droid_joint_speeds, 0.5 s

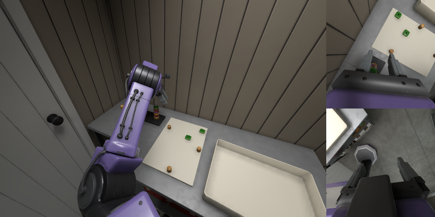R joints 170 75 46 105 42 164 135, 374 -403 356, 0 0 -100, 0 -100 0, 94. L joints 133 28 -52 62 80 -95 98, 500 618 189, 35 -31 -88, -66 -75 0, 45. Torso joints 748. Base. Head 55 36. Camera 100 72 619, 46 66 -59, 82 -58 0

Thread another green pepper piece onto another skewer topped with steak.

[0.00, 0.00, 0.00, 0.00, 0.00, 0.00, 0.00, 0.00, -0.29, -0.34, 0.34, -0.01, 0.06, 0.13, -0.17, 0.52, 0.000, 0.000, 0.000, 0.000, 0.00, 0.00]
